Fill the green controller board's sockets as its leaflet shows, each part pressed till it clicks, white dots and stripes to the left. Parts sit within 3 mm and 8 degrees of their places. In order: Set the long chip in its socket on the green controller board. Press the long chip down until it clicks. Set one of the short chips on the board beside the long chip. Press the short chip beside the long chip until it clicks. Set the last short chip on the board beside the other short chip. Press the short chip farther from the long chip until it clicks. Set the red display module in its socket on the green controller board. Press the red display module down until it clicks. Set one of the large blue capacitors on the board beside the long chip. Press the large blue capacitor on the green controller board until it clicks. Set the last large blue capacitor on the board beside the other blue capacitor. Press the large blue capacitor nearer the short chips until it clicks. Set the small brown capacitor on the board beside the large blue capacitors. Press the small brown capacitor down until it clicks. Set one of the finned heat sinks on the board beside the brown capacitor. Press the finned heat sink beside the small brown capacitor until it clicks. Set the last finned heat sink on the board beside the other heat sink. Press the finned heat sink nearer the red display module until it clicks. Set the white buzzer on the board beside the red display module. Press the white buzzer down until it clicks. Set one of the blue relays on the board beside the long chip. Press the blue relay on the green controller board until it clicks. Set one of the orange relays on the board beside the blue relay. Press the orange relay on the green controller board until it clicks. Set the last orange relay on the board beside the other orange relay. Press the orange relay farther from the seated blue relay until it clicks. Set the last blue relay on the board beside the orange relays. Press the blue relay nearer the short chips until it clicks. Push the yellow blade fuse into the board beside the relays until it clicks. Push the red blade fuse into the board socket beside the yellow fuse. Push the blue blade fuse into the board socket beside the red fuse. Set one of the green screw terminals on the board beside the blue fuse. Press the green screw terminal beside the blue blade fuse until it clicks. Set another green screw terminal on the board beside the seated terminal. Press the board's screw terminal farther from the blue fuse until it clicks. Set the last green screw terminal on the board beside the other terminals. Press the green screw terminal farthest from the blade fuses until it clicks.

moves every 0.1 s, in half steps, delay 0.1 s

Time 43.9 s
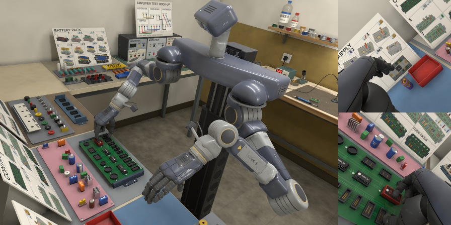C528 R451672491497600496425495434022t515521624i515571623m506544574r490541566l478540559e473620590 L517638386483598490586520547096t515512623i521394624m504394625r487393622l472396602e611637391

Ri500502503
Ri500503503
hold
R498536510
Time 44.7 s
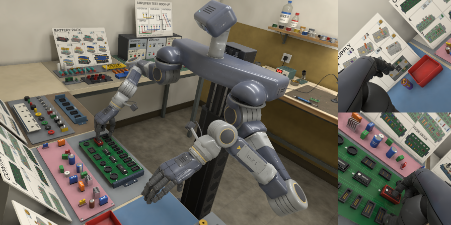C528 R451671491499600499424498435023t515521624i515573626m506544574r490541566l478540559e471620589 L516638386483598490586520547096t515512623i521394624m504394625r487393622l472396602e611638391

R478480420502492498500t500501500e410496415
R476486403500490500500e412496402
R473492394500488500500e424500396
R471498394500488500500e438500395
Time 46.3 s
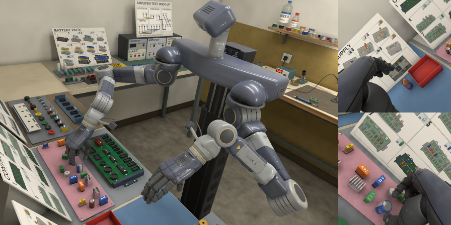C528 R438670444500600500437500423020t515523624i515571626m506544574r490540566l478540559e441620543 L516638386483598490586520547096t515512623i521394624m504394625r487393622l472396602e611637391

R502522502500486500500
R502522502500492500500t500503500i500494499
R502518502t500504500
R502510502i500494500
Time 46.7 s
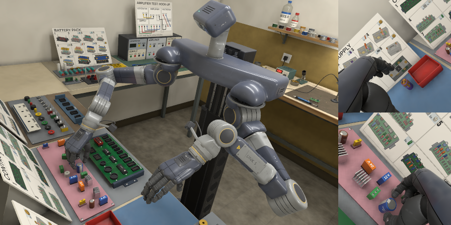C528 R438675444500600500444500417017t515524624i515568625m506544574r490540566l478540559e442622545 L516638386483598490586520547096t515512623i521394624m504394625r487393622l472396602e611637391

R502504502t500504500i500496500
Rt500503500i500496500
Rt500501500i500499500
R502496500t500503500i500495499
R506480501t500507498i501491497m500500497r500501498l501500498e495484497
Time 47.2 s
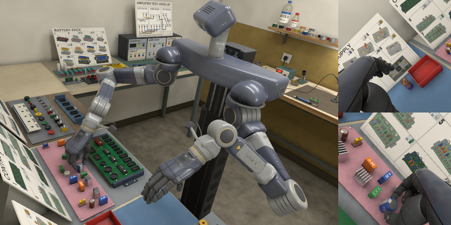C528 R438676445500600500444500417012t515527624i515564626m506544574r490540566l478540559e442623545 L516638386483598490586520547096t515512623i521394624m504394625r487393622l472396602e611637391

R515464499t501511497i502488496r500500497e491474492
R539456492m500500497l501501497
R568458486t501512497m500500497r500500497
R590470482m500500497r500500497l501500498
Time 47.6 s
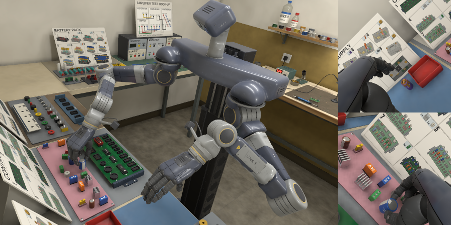C528 R441669444500600500444500417011t515527624i516562625m506544571r490540564l479540557e441619543 L516638386483598490586520547096t515512623i521394624m504394625r487393622l472396602e611637391

R600482480m500500497r500500497l500500498e493500437
R600496480e496506430
R590508482m500500497r500500497l500500498e500510431
R568518486500500500500
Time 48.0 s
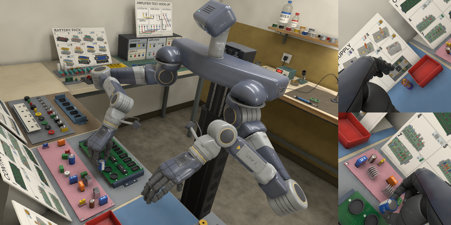C528 R459665440500600500444500417011t515528624i516562625m507544568r490540561l479540555e439619531 L516638386483598490586520547096t515512623i521394624m504394625r487393622l472396602e611637391

R545520491m500500497r500501497l500501498
R521512498
R506504501m500501498l500501498
hold
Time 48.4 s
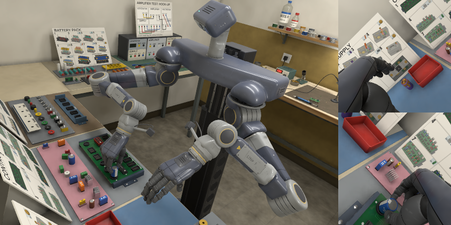C528 R473669437500600500444500417011t515528624i516562625m507544565r490541558l478541552e440622523 L516638386483598490586520547096t515512623i521394624m504394625r487393622l472396602e611637391

Rt502512497m500501498r500501499
hold
hold
Rr499502499
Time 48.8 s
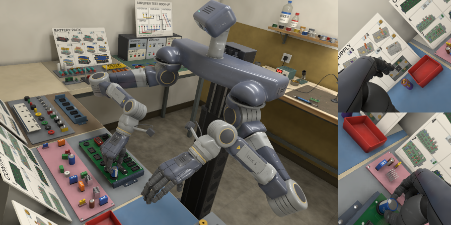C528 R473669437500600500444500417011t515528624i516562625m507545563r490541557l478541551e440622523 L516638386483598490586520547096t515512623i521394624m504394625r487393622l472396602e611637391

R499498504
hold
hold
hold
R500500500502508500500
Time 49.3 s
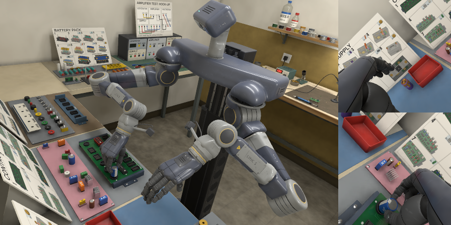C528 R472669437500600500444500417011t515528624i516562625m507545562r489543556l478541551e440622523 L516638386483598490586520547096t515512623i521394624m504394625r487393622l472396602e611638391

R500502498504516501500
R500506500504512501500
R502508502t501509498i501492498
R502508502500502500500t500503499i500497499
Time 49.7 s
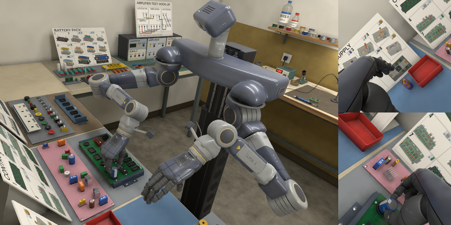C528 R472669437500600502438502422011t515528624i516562625m507545562r489543556l478541551e441623520 L516638386483598490586520547096t515512623i521394624m504394625r487393622l472396602e611637391

R502506502t500499500i500501500
Rt500498500i500502500
Rt500497500i500503500
Rt500496500i500504500
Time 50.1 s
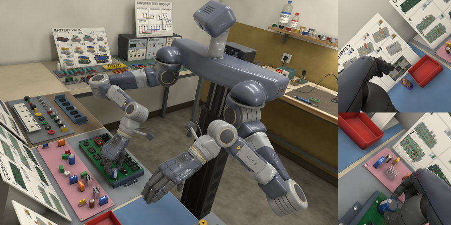C528 R472671437500600502437502422014t515526624i516564625m507545562r489543556l478541551e441624519 L516638386483598490586520547096t515512623i521394624m504394625r487393622l472396602e611637391

R501498504t500496500i500506500m500499505r500498504l500500503
R503496505m500498507r500499503l500499503
R503492505t500498500i500505500m500499508r500498507l501498506
R502480502m500500506r500500504
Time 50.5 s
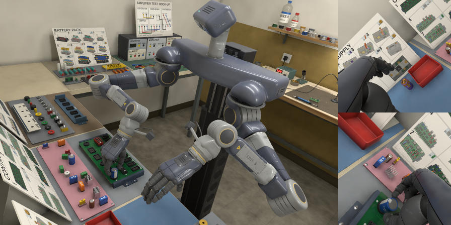C528 R472671437500600502437502422020t515522624i515570625m507544566r490542559l478541553e441624520 L516638386483598490586520547096t515512623i521394624m504394625r487393622l472396602e611638391

R503468505m499500505r500500504l500500503e495480497
R510474512498498500500r500500502l500500502
R516488522r500500502
R521500527498500500500m500500501
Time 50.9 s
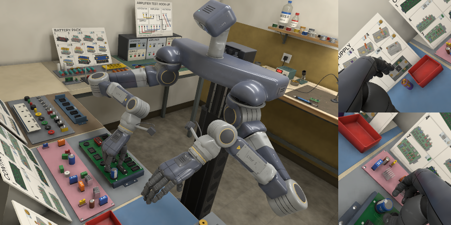C528 R473666438500600502438501422022t515521624i516573625m506543573r490541563l478540558e440621520 L516638385483598490586520547096t515512623i521394624m504394625r487393622l472396602e611637391

R519506525r500500502l501500501
R513514517498500500500
R506520509r500499501
R501522506
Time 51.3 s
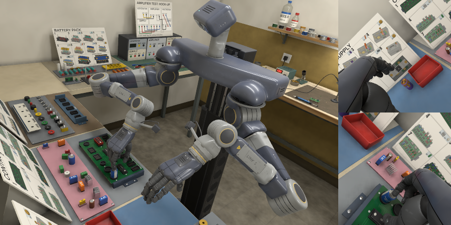C528 R477667443500600500438500422022t515521624i516573625m506543574r490541566l479539559e441623522 L516638386483598490586520547096t515512623i521394624m504394625r487393622l472396602e611637391

R501530506i499500501
R500536508e503508503
R502540509e502508502
R502542509i500501502
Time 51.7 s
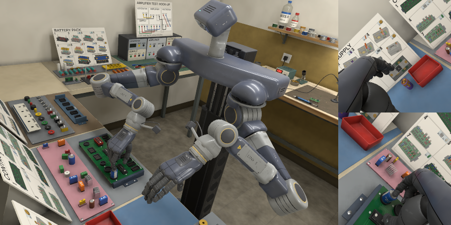C528 R477668442498600496438496422022t515521624i515572624m506543574r490540566l479540559e441624523 L517638386483598490586520547096t515512623i521394624m504394625r487393622l472396602e611637391

hold
R502540511i500502502
hold
R502536509i500503502
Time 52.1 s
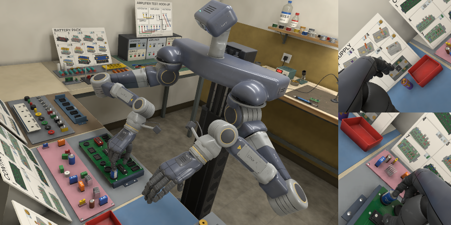C528 R477668442497600494438494422022t515521624i515572624m506543574r490540566l479540559e441624524 L517638386483598490586520547096t515512623i521394624m504394625r487393622l472396602e611638391

R501514506i500503503
R499490504511498494500t500502500i500500502
R485484505509484496500t500504500i500496500
R470482508505466497500t500502501i500497499e489466563
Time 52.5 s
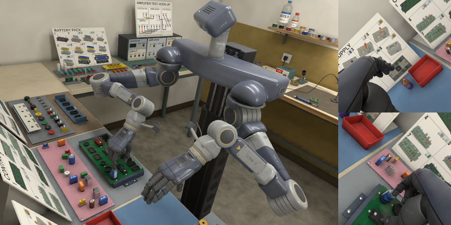C528 R477666443499600499440498420022t515522624i515573627m506543574r490540566l479540559e441624523 L516638385483598491586519547096t515512623i521394624m504394625r487393622l472396602e611638391

R458486516502450498500
R451490518502440498500t500499500
R445494517500436498500
R444496515498436500500e509464565
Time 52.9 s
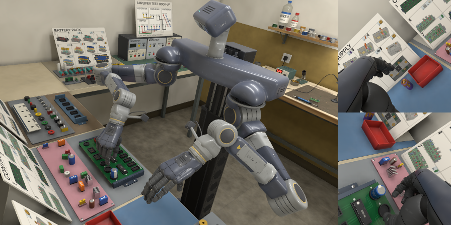C528 R467664446500600501474501403019t515523625i515571626m506543574r490540566l479540559e439616540 L516638386483598490586520547096t515512623i521394624m504394625r487393622l472396602e611637391

R444498513498438500500e505464542
R446500513498440500500
R446500515498438500500
R448500515500436500500
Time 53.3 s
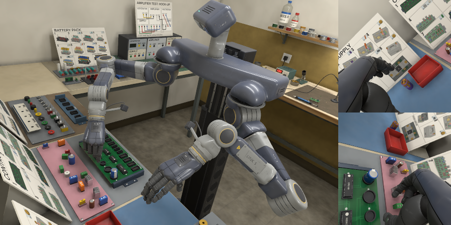C528 R454664448500600500519500402019t515523624i515571626m506543574r490540566l479540559e441611550 L516638386483598490586520547096t515512623i521394624m504394625r487393622l472396602e611637391

R448502515500434500500
R448504515500432500500e493516458
R448504515498432500500e488504442
R446504513498434500500e489496438
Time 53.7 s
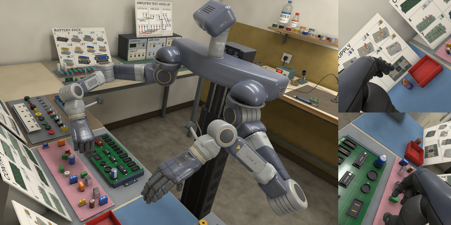C528 R442665451500600500564500423019t515523624i515571626m506543574r490540566l479540559e440616545 L516638386483598490586520547096t515512623i521394624m504394625r487393622l472396602e611637391

R446508513500436502500e489492428
R448512514500438502500e491484425
R456518513500450502500e494480433
R467522511502462502500
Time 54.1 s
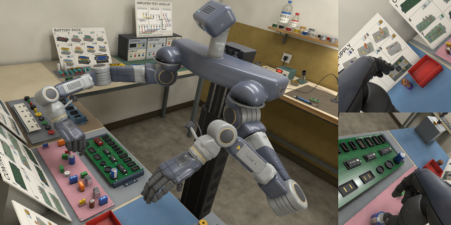C528 R430667454501600499592499460019t515523624i515571626m506543574r490540566l479540559e438614531 L516638386483598490586520547096t515512623i521394624m504394625r487393622l472396602e611637391

R482516506502478502500
R495506503500492500500
hold
hold
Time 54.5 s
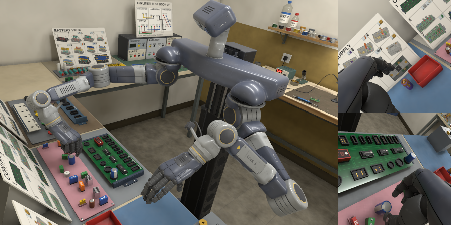C528 R427670455501600500596499473019t515523624i515571626m506543574r490540566l479540559e438613524 L516638386483598490586520547096t515512623i521394624m504394625r487393622l472396602e611637391

hold
hold
R500508502
R497516503502502502500
R498522502
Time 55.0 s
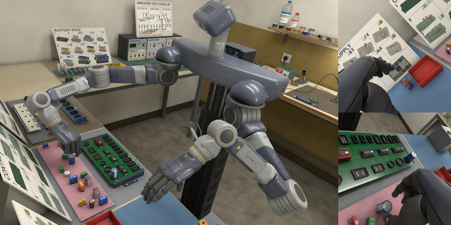C528 R427671455500600500596500473019t515523624i515571626m506543574r490540566l479540559e438613523 L516638386483598490586520547096t515512623i521394624m504394625r487393622l472396602e611637391

R500522502t500504500i500495500
R502518502t500505500i500494500
R502512502i500494500
Rt500504500i500493499
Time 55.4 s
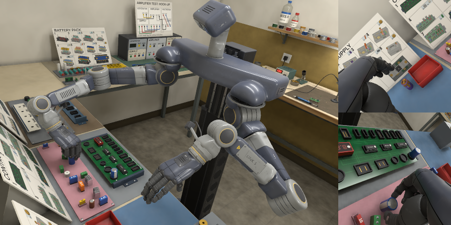C528 R426676455500600501596501472014t515526624i515567626m506543574r490540566l479540559e438616523 L516638386483598490586520547096t515512623i521394624m504394625r487393622l472396602e611637391

Rt500504500i500493499
Rt500500499i500497499
R502496500500502500500t500505499i501494499m500500499r500500499
R506486499500512500500t501510497i502491497m500500497r500500497l500500497
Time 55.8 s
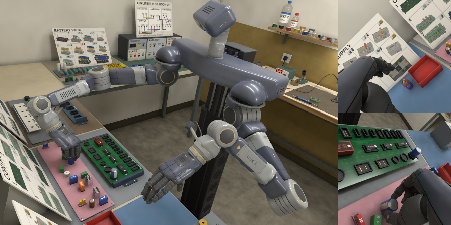C528 R426676455500600501596501472011t515527625i515564626m506543574r490540566l479540559e439616523 L516638386483598490586520547096t515512623i521394624m504394625r487393622l472396602e611637391

R513476499500524500500t501512497i502489497
R521474498500540502500m500500497r500500497l501500497e497496551
R529478496500554502500t501512497i501489497m500500497r500500497l501501498e500496566
R534484495498562500500m500500497l501501498e505502571
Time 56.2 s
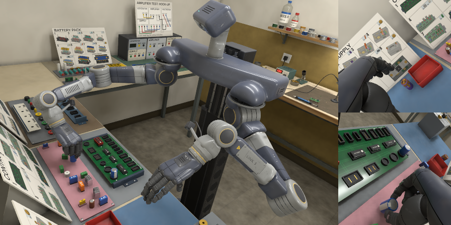C528 R429672454499600501587502450010t515528624i516563625m506543571r490540562l479540556e438615530 L516638386483598490586519547096t515512623i521394624m504394625r487393622l472396602e611638391

R534486495498564500500m500500497r500500497l500500498
R534490495498566500500m500500497l500500498
R534492493500566500500m500500497r500501497l500500498e511492553
R534492493500566500500e508476547
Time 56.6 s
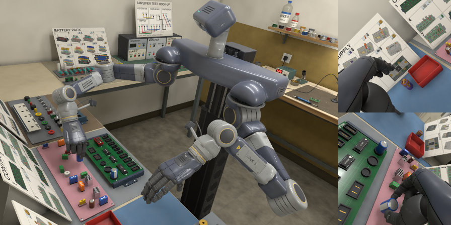C528 R436669453499600501553501416010t515528624i515563625m506544567r490540559l479540554e440616545 L516638386483598490586520547096t515512623i521394624m504394625r487393622l472396602e611638391

R534492493500566500500m500500497r500501498l500501498e505464536
R534494493500566500500
R534496493498564500500m500501498r500501498e500468510
R534498495498564500500e498480500
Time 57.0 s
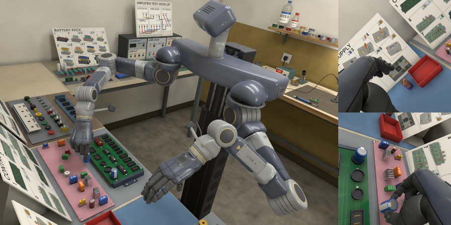C528 R443668451499600502507502400010t515528624i515563625m506544564r490541557l478541551e441608553 L516638386483598490586520547096t515512623i521394624m504394625r487393622l472396602e611638391

R532498494500562500500e494490482
R532496493500562500500m500501499r500502499e491506467
R532498493500566500500
R533498491498568502500
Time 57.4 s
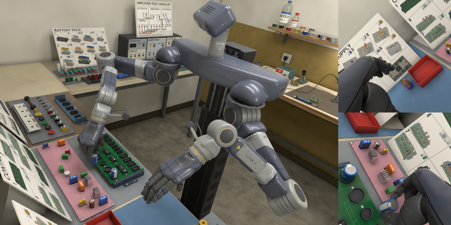C528 R451667450500600502462501408011t515528624i515563625m506545563r490543556l478541551e440606550 L516638386483598490586520547096t515512623i521394624m504394625r487393622l472396602e611637391

R533498491498568502500
R532498493500568502500e491526406
R532500493500568502500e498522393
R532502493500566502500e506528393
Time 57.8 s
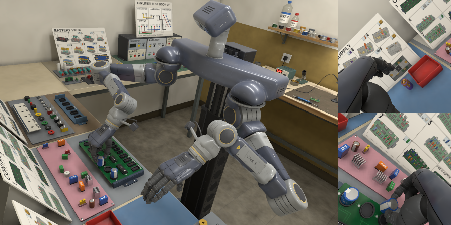C528 R457667448500600501426500433011t515528624i515563625m506545562r490543556l478541551e438613535 L516638386483598490586519547096t515512623i521394624m504394625r487393622l472396602e611637391

R532506494502562500500e513530401
R526506495502550500500e517526420
R519508498500538500500e514510442
R512506501500524500500e507498465
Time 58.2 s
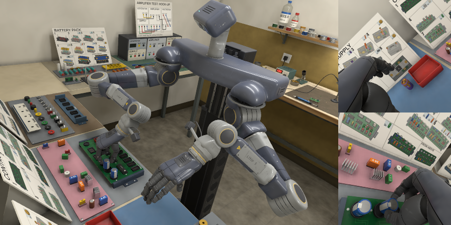C528 R463668446499600501404499471011t515528624i515563625m506545562r490543556l478541551e440619514 L516638385483598490586520547096t515512623i521394624m504394625r487393622l472396602e611637391

hold
hold
R501502504498504500500e501494496
R501502504498508502500e500490492
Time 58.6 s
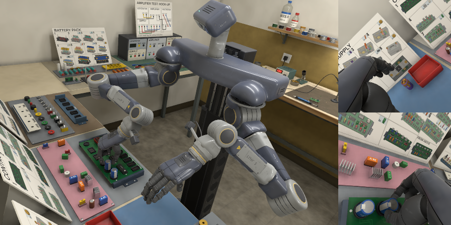C528 R465669446499600501402499482011t515528624i515563625m506545562r490543556l478541551e441619510 L516638386483598490586520547096t515512623i521394624m504394625r487393622l472396602e611637391

R502504502498506502500e500488492
R502506500t501509498i501492498e499486494
R502508502t500503499i500497499e497482497
R502506502t500499500i500501500e499488496
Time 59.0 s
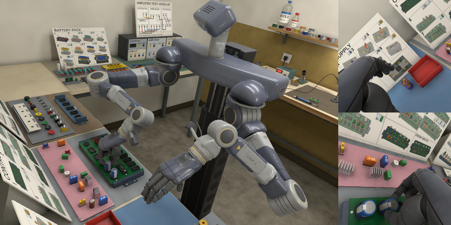C528 R465670446499600499401499486011t515528624i515563625m506545562r490543556l478541551e441616509 L516638386483598490586520547096t515512623i521394624m504394625r487393622l472396602e611637391

R500502502t500498500i500502500e498492500
Rt500497500i500503500e498494502
R502500502t500496500i500504500
R502498502t500494500i500506500m500499505r500498504l500499502e499486496
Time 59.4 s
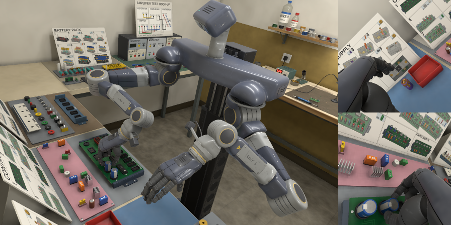C528 R465671446499600499401499486015t515526624i515566626m506545562r490543556l478541551e441614508 L516638386483598490586520547096t515512623i521394624m504394625r487393622l472396602e611637391

R503496503t500497500i500505500m500499506l501498505e499484496
R503492503t500498501i500504500m500500506r500498507l500499504e498488498
R502480502m500500506e499474494
R503466503t500499500m500500505r500500502l500500502e497458493
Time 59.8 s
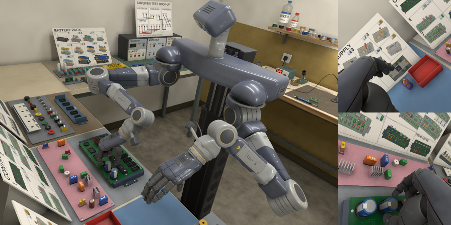C528 R465670446499600499401499486022t515521624i515572626m506545568r490541561l478540555e441611507 L516638386483598490586520547096t515512623i521394624m504394625r487393622l472396602e611637391

R514472503m500499504r500500502e501450484
R525488505500500498500m500499503r500500502e505458478
R531498507l500500502e505470475
R529504506r500500502e512474472
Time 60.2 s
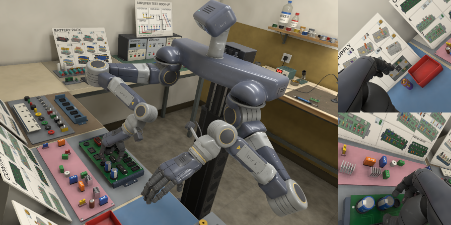C528 R468666446499600499401499486022t515521624i515573626m506543573r490541564l478540557e441602504 L516638386483598490586520547096t515512623i521394624m504394625r487393622l472396602e611638391

R519514506e506486483
R507520506500500498500r500499501l501500501
R503522507
R503530507
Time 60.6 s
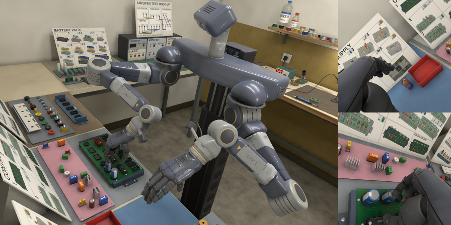C528 R472667447499600499401499486022t515521624i515572625m506543574r490540566l478540559e442599500 L516638386483598490586520547096t515512623i521394624m504394625r487393622l472396602e611637391

R505536507503500497500
R505542507i500501501
hold
Ri500502502
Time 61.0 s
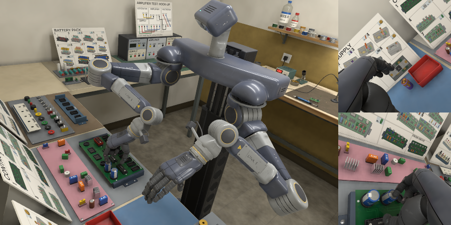C528 R472668447495600497401495487022t515521624i515571624m506543574r490540566l479540559e443600500 L517638386483598490586520547096t515512623i521394624m504394625r487393622l472396602e611638391

R504540509i500503502
hold
R505536507i500503503
R503514505
R502490502507496487500t500504500i500500502e498488512
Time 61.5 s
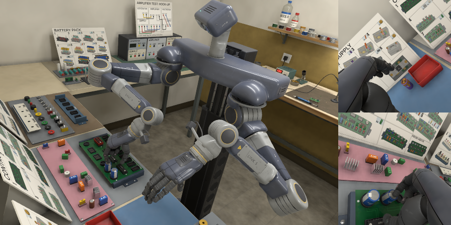C528 R472668447495600497401494486022t515521624i515572624m506543574r490540566l479540559e443600499 L517638386483598490586520547096t515512623i521394624m504394625r487393622l472396602e611638391

R494484489504484491500i500495500e494476517
R491482474501468494500t500504500i500494499
R490484461500454498500t500501500i500494499
R488490452500446500500t501505499i501492498m500500498r500500499l500500499
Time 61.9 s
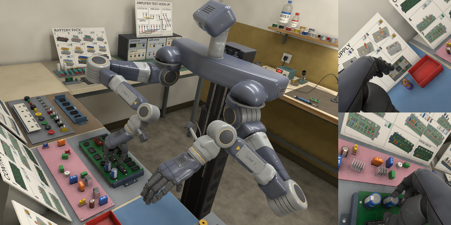C528 R471665444500600500403500474017t515524624i515569626m506543574r490540566l479540559e442596502 L516638385483598491586519547096t515512623i521394624m504394625r487393622l472396602e611637391

R485494448498440500500t501500500i500498500m500501500r499500500l500500501e493484531
R483498445498438498500t500504499i500495499m500500499r500500499l500499500e493486533
R483498445498438500500t499499501i499503501m500500501r500500501l500500501e494494529
R485498446498438500500e495500523
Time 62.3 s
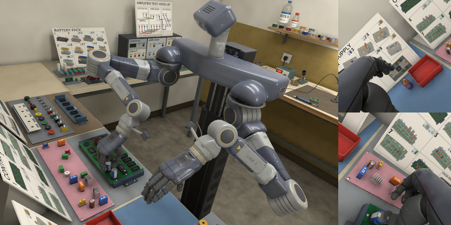C528 R468664432500600500424500436013t516527624i515565625m507544573r490540565l479539559e440593508 L516638386483598490586520547096t515512623i521394624m504394625r487393622l472396602e611638391

R485502446498438500500t500499501e497502516
R485504446498440500500
R485506446500438500500i500501500
R485508446500438500500
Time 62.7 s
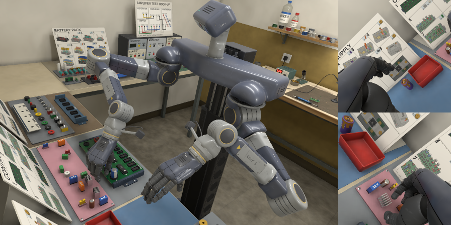C528 R465665420500600500460500408014t515526625i515567626m507543574r490540566l479539560e439592512 L516638386483598490586520547096t515512623i521394624m504394625r487393622l472396602e611637391

R487508446498442500500
R488512450496446499500
R490518461498454500500
R491522474498466500500e507540475
